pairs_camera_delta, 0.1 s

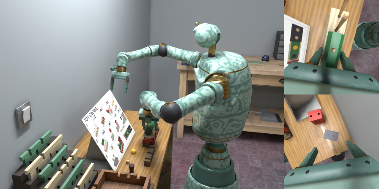R -158 -31 1976, -14 99 3, -90 -14 40, 94. L 45 188 1666, 6 80 60, 98 8 -20, 56. Base. Camera 843, 1 -94 -35

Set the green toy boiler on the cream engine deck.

R: position x=-3 y=+23 z=-35 rotation rx=+0.7 ry=+0.1 rz=-0.1 | L: position x=-1 y=-23 z=-12 rotation rx=+0.0 ry=-2.8 rz=-1.1 | base forward=+0 left=+0 turn_left=+0.0
